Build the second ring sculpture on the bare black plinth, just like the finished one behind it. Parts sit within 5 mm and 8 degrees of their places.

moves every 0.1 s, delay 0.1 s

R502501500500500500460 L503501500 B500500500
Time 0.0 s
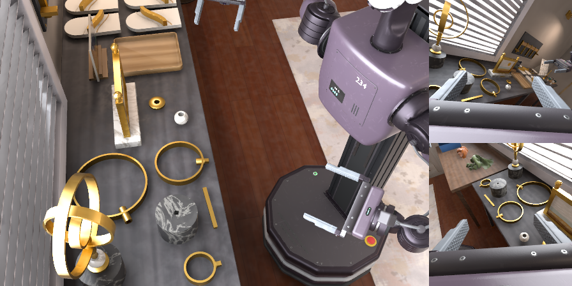C554 R501719517478550417404503527110e585722591 L556717378414507550543458580110e674758371

R501505494501499500460
R500510485502496500460
R499519472504492500500
R499528460505489500460
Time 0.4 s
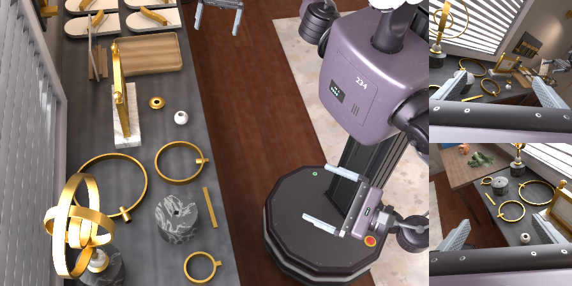C554 R500722513481552417403502523096e583721591 L556717378414508550543458580110e673758371

R500535451506487500460
R500537446507487501461
R501537444506487501500
R501537445505488500500
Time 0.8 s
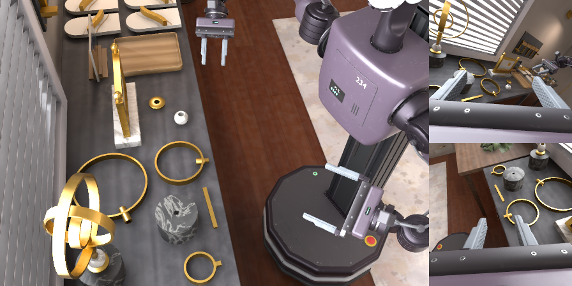C554 R500737491497560420400501504039e568716590 L556717378414508550543458580110e674758371

R499538446505490501500
R499538445505492501500
R499537444504493501500
R499536444503494501500
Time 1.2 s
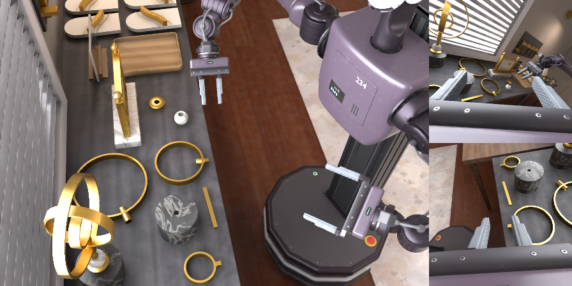C554 R499754467509566425401501489036e544713582 L556717378414508550543458580110e674758371

R498536444502495501500e449506457
R498536444502496501500e455507452
R498535444502496502500e457510448
R499536444502496502500e465513446
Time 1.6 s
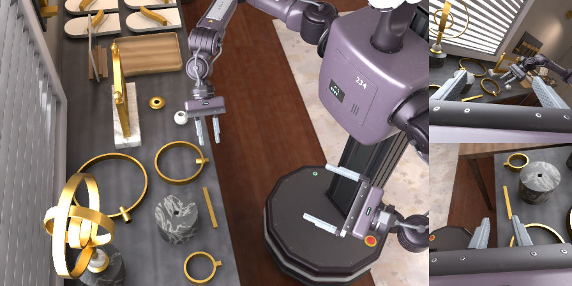C554 R498770443515569429402501481036e522715564 L556717378414508550543458580110e674758372

R499537447501496501500e470514445
R499536453501497501500e478516449
R500531466501498501500
R501523481
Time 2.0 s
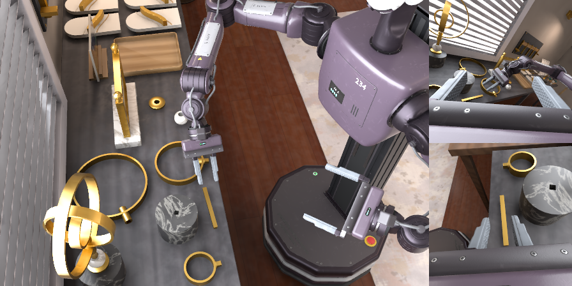C554 R497786421518570431403501475036e510721542 L556718378414508550543458580110e674759371

R501512491500500501500
R501505497
R501501499
hold
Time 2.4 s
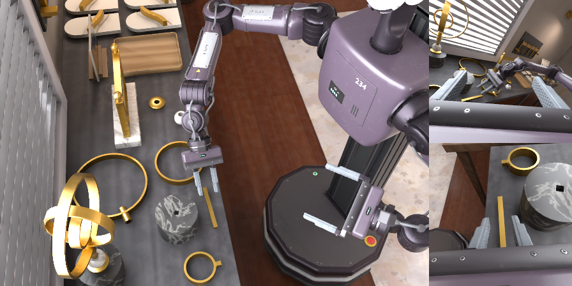C554 R497790418518571432403500474036e508724536 L556717378414508550543458580110e674759371

hold
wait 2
R503499500
hold
hold
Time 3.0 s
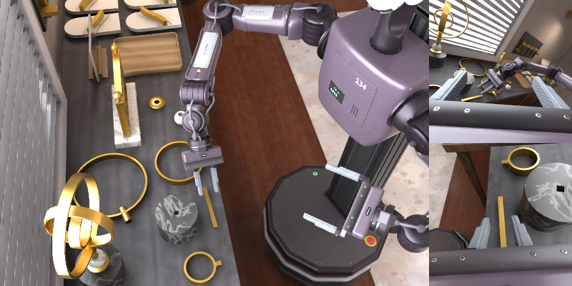C554 R497790418518571432403500474036e508724536 L556717378414508550543458580110e674759371

R502502499
R502508497
R502515494
R502520493
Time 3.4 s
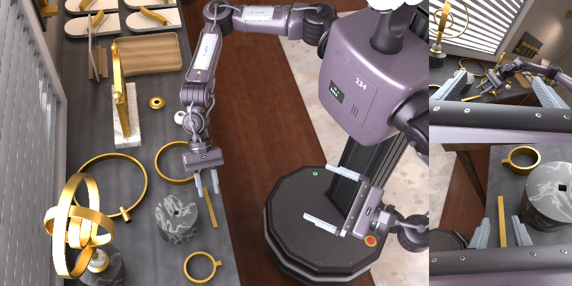C554 R497792417518571432403500474036e508724535 L556717378414508550543458580110e674759371

R503522493
R504521493
R504518493500500500500
R503513495
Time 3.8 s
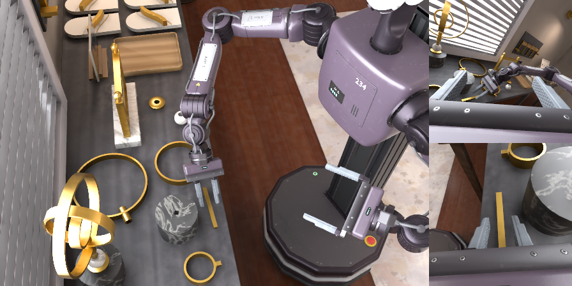C554 R498802414518571432403500474036e507728531 L556717378414508550543458580110e674759371

R502509497
R502505498
hold
hold
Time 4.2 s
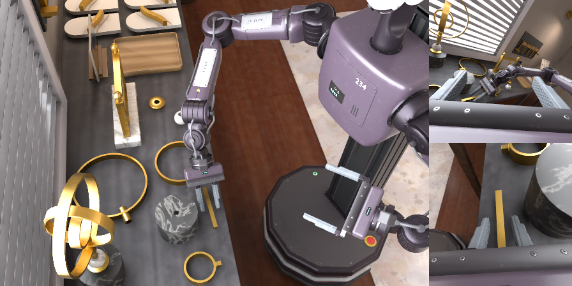C554 R498805412518571432403500474036e507730529 L556717378414508550543458580110e674759371

R502500501500500500464
hold
hold
hold
hold
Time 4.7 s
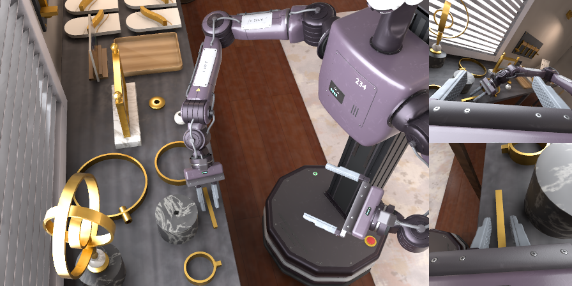C554 R498805413518571432403500474024e507730529 L556717378414508550543458580110e674759371

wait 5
R501499499
R501497499
R502491500501499501500
R502485500502498503500
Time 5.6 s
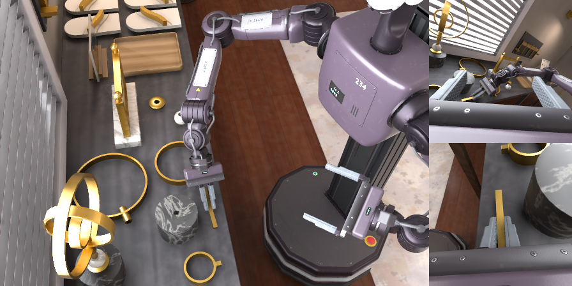C554 R498804413519571432403500474011e507730529 L556717378414508550543458580110e674759371

R501476499506494509500
R501469499510489516500
R500466497513485521500
R499467496515483524500
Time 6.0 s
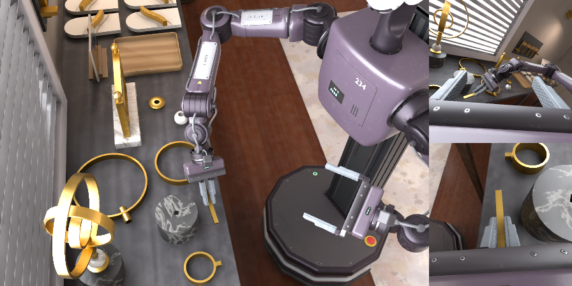C554 R498795413514578440407490465011e506722526 L556717378414508550543458580110e674759371

R495466494515483525500
R491466492515483525500
R486467489515484525500
R482470487516485525500
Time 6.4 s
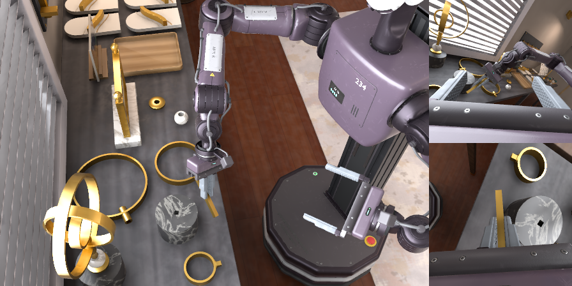C554 R495780410496591460427470439011e505705511 L556717378414508550543458580110e674759371

R480476487518485525500
R481482488520485524500e525470448
R483487490521485524500e531472448
R483490492521485524500e536478450
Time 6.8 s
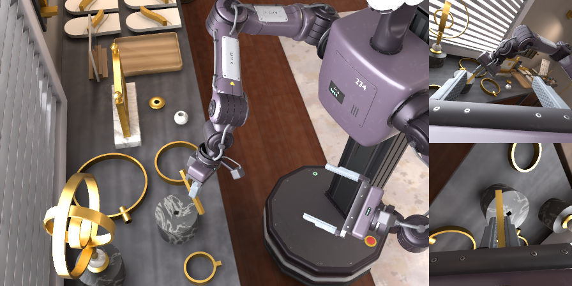C554 R486770405468593481457468416011e514689490 L556717378414508550543458580110e674759371

R484493493521485523500e534492455
R485495493520485521500e528504460
R488501494518487518500
R491504494514490514500e512519476
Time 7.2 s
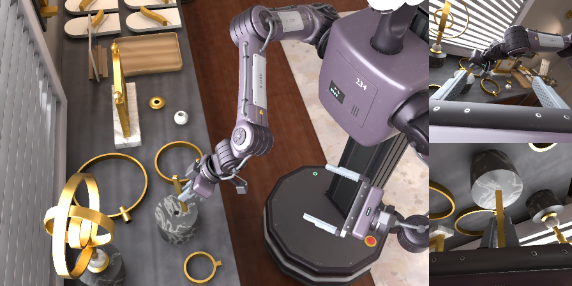C554 R478766401440580498486487402011e529682470 L556717378414508550543458580110e674759371

R496507497508494508500
R500507500503498504500
R502504500
hold
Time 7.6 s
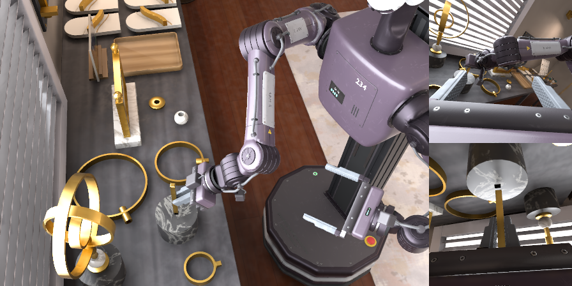C554 R475768400429571502497500400011e534686464 L556718378414508550543458580110e674759371

hold
hold
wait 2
R502501501
hold
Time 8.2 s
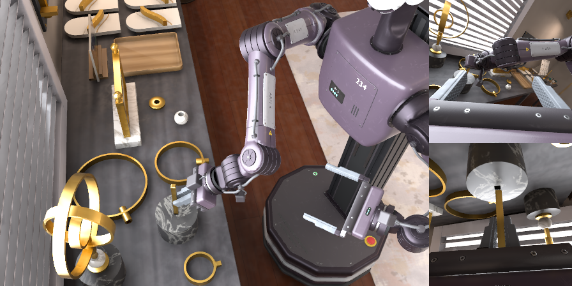C554 R475769400429571502497500400011e534686463 L556717378414508550543458580110e674759371

hold
hold
R502500500501500500500
R502502501
R502504501
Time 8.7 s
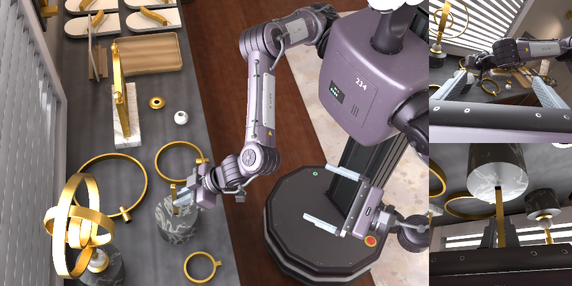C554 R475769400429571503497500400011e534687463 L556717378414508550543458580110e674759371

R501505501
R502505500
R502505500
R502504500
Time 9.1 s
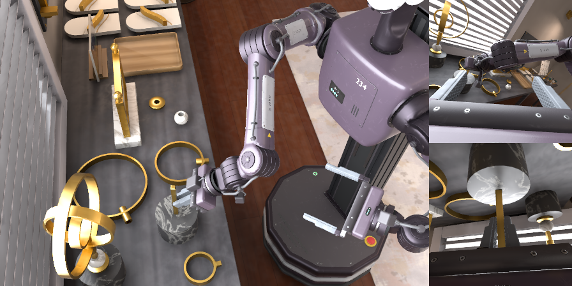C554 R475771400430571503497501400011e534688463 L556717378414508550543458580110e674759371

R502504500
R502505500
R502505501
R502505501
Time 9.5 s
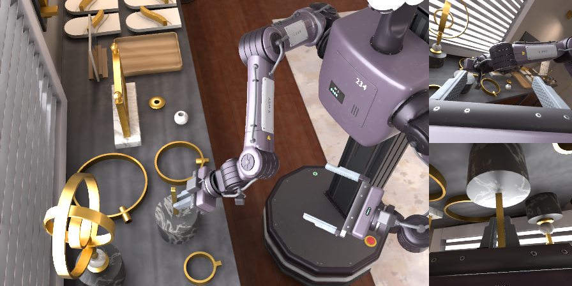C554 R475773400430571503497501400011e533689462 L556717378414508550543458580110e674759371

R502505500
R502505500
R502505500
R502505500
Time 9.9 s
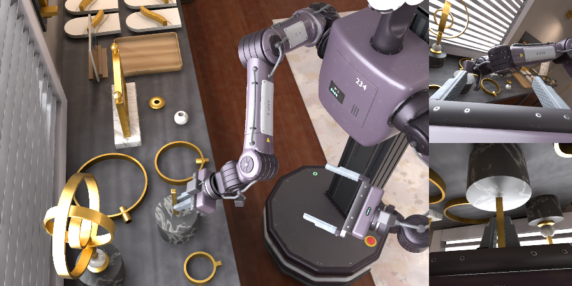C554 R475776400430571503497501400011e533690462 L556717378414508550543458580110e674759371

R502505501
R502505501
R502505500
R502504500
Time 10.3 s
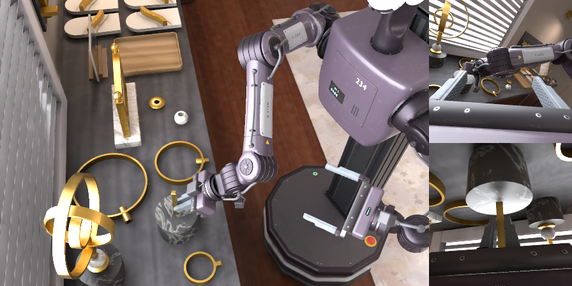C554 R475778400430571503497500400011e533692462 L556717378414508550543458580110e674759371

R502504500e494512501
R502504500e494512501
Re495510501
hold
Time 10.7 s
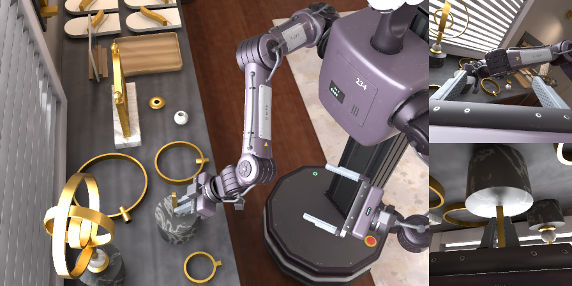C554 R475780400429571503497501400012e532694461 L556717378414508550543458580110e674758371

hold
R502501501500500500517
hold
hold
hold
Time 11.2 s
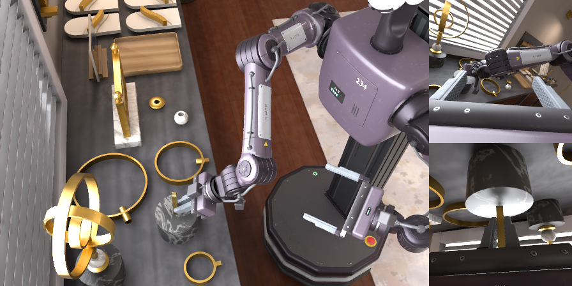C554 R475780400429570502497500400011e532694462 L556717378414508550543458580110e674758372

hold
hold
R502500500
hold
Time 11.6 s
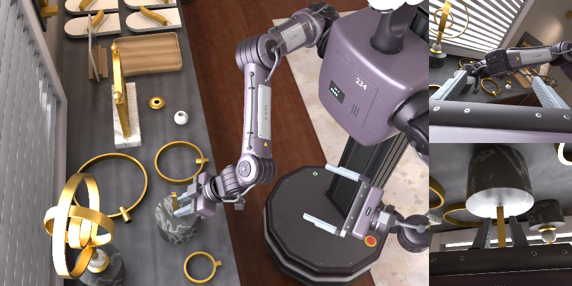C554 R475780400429571503497501400028e532694462 L556717378414508550543458580110e674758371

hold
hold
R504498500
R507495500
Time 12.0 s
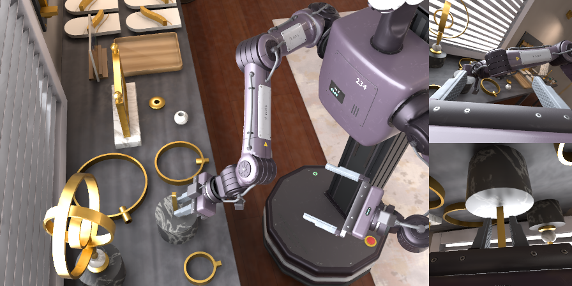C554 R475780400429571503497501400028e532694462 L556717378414508550543458580110e674758371

R512490502499501499500
R515488505497503497500
R516488511493506494500
R517490518488510490500
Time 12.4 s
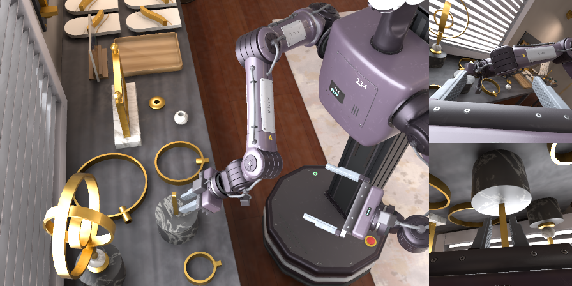C554 R480776401432573502494497400028e531690463 L556717378414508550543458580110e674758372

R513495526482515486500
R508501532478519483540
R502505536476522482540
R499508538476524482540
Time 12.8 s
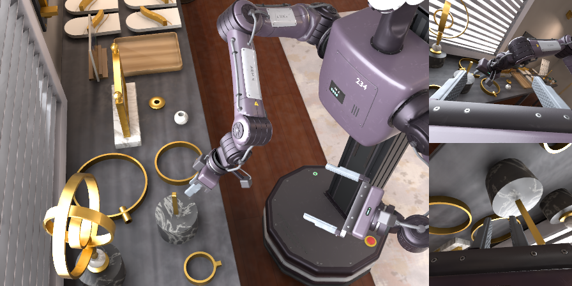C554 R484774413449585494467474409028e520685481 L556717378414508550543458580110e674758372

R496510539476525483540
R493511541476525483534
R490510544477526485500
R487509548478528486500
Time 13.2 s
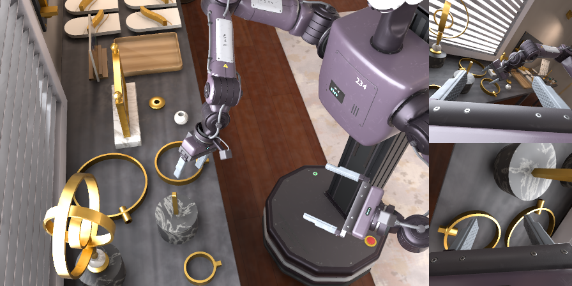C554 R481778431466591477429459442082e508691513 L556717378414508550543458580110e674758372

R485507551479530488500
R483506554481531490500
R482506556483530491500e524522561
R482505557484530493500e530520556
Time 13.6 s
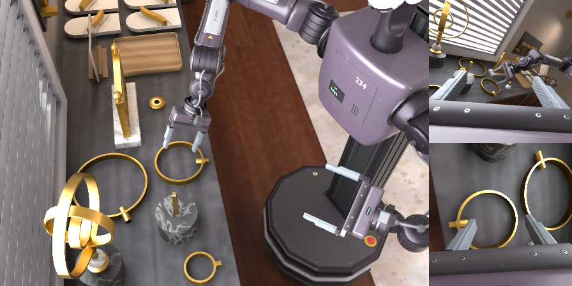C554 R473781454468587463407463493082e512702546 L556717378414508550543458580110e674758372

R482504559485530495500e534522551
R483505561485529496500e539521546
R484504561484527497500
R484504561484526499500
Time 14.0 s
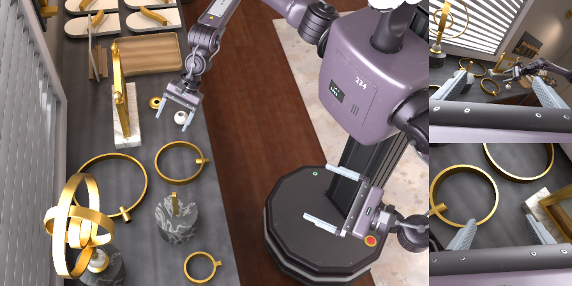C554 R465783480457581459413475541082e528711571 L556717378414508550543458580110e674758371

R485504561483525500500
R487505559483524502500
R487507556484523503500e537511515
R488510551485520503500e527508509
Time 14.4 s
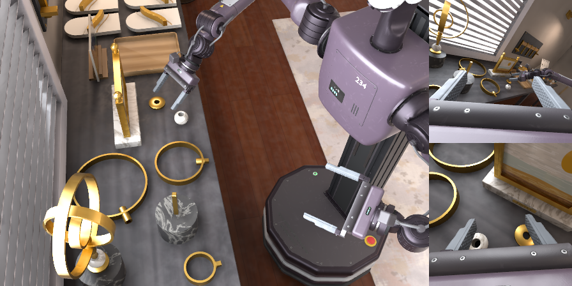C554 R458785506441570459435489575082e551718585 L556717378414508550543458580110e674758371

R489512536489514503500e510503503
R493513520494508502500e496500499
R497508507497503501500
hold
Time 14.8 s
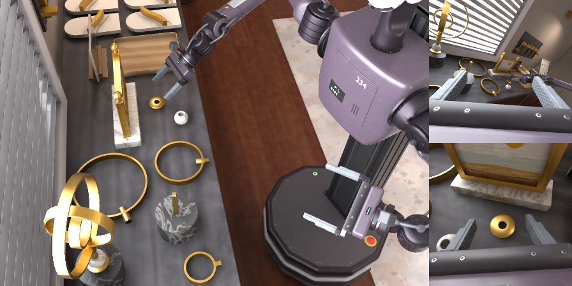C554 R453790520432562461450499587082e562721589 L556717378414508550543458580110e674758371

hold
hold
R501500500
hold
R501504499
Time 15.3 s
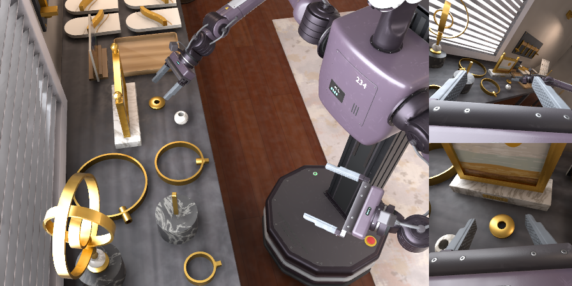C554 R453790520432562461450500587082e562721589 L556717378414508550543458580110e674758371

R499510497500501500500
R496516496
R495520496e466489490
R494520496e465488488
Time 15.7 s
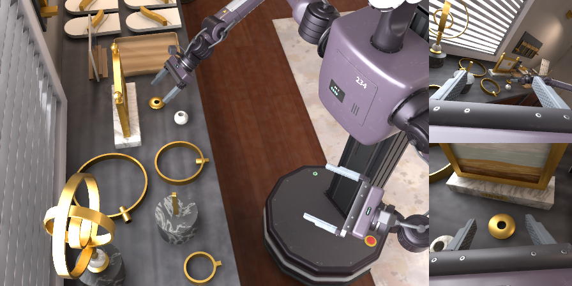C554 R452795519432562461451500587082e558720588 L556717378414508550543458580110e674758371

R496519495e467494487
R496514496e472496488
R498511498
R500506499
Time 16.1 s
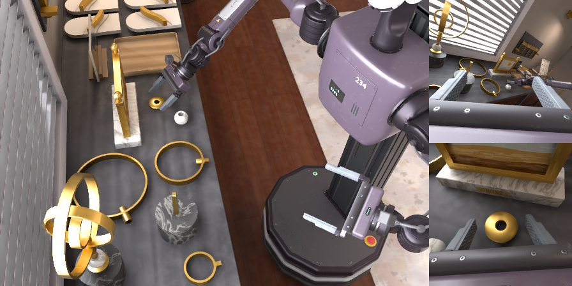C554 R449803517432562461451500587082e548717584 L556717378414508550543458580110e674758371

hold
R502500500
R502500500499500500460
R502500500499500500460
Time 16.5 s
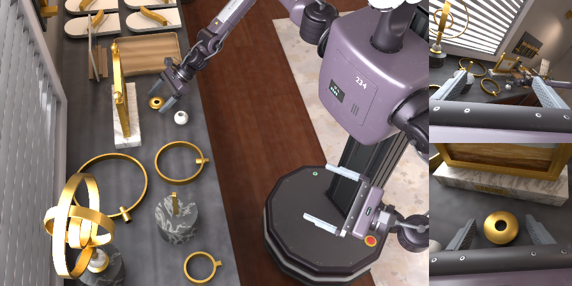C554 R448804517432562461451500587082e547717583 L556717378414508550543458580110e674758371

R502500500500500500460
hold
hold
R501499500500500500460
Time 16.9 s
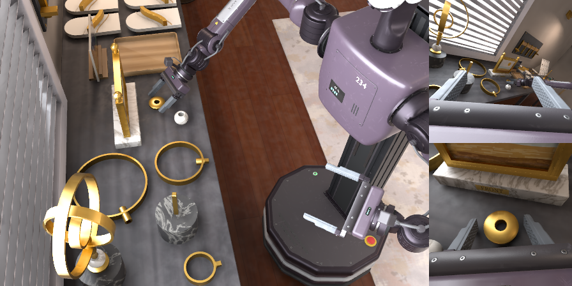C554 R448805517432562461451500587070e547717583 L556717378414508550543458580110e674758371

R501499500500500500460
R501499500500500500490
R502499500500500500490
R502499500500500501490
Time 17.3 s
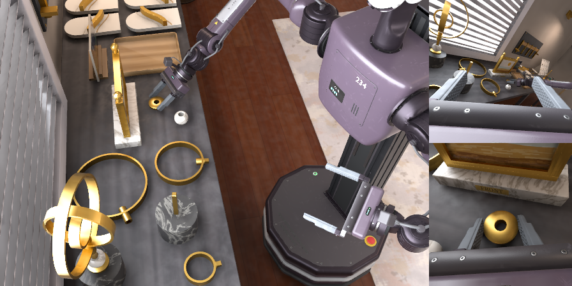C554 R448805517432562461451501587056e547717583 L556717378414508550543458580110e674758371

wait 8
R502499500
hold
hold
R502497499
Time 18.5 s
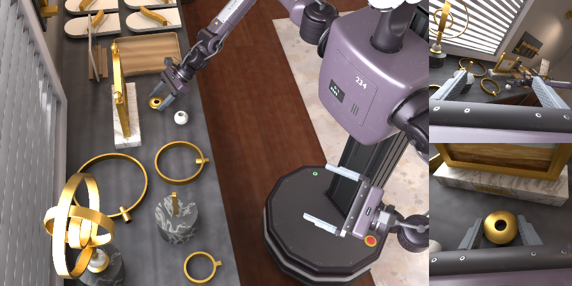C554 R448804517431561461450500587056e547717583 L556717378414508550543458580110e674758371

R502494499
R502488496
R504481490
R506474477500499499500
